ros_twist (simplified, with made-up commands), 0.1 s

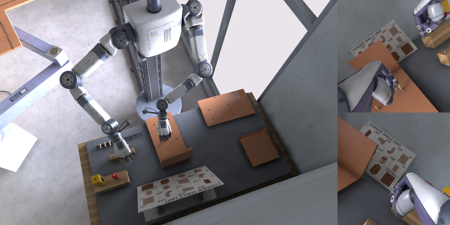R 603 -429 132, 40 9 -91, 92 -1 40, 0, tips 21 44 80, 17 47 124, 7 44 74, -10 41 66, -23 39 60. L 570 -228 86, 35 -21 -91, -88 27 -39, 0, tips 21 -44 81, 18 -47 124, 6 -43 74, -11 -41 66, -22 -39 60. Base. Camera 981 -389 1412, -38 20 -90, 45 89 0

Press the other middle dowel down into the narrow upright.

right_twist: {linear: {x: 0.000, y: 0.000, z: 0.000}, angular: {x: 0.00, y: 0.00, z: 0.00}}
right_gripper: {position: 0.000}
right_thumb: {thumb_x: 0.000, thumb_y: 0.000, thumb_z: 0.000}
right_index: {index_x: 0.000, index_y: 0.000, index_z: 0.000}
right_middle: {middle_x: 0.000, middle_y: 0.000, middle_z: 0.000}
right_ring: {ring_x: 0.000, ring_y: 0.000, ring_z: 0.000}
right_little: {little_x: 0.000, little_y: 0.000, little_z: 0.000}
left_twist: {linear: {x: 0.002, y: -0.002, z: -0.016}, angular: {x: 0.00, y: 0.00, z: 0.00}}
left_gripper: {position: 0.000}
left_thumb: {thumb_x: 0.000, thumb_y: 0.000, thumb_z: 0.000}
left_index: {index_x: 0.000, index_y: 0.000, index_z: 0.000}
left_middle: {middle_x: 0.000, middle_y: 0.000, middle_z: 0.000}
left_ring: {ring_x: 0.000, ring_y: 0.000, ring_z: 0.000}
left_little: {little_x: 0.000, little_y: 0.000, little_z: 0.000}
cmd_vel: {linear: {x: 0.000, y: 0.000}, angular: {z: 0.00}}
